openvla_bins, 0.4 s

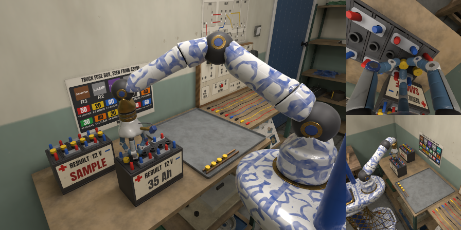R -141 145 809, 8 89 44, -77 34 -54, 17, tips 0 -16 145, 15 8 145, -14 8 144. Base. Camera 666, -4 -89 -45

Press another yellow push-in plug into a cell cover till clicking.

128 126 127 128 128 128 4 128 128 128 128 128 128 128 128 128 128 128 128
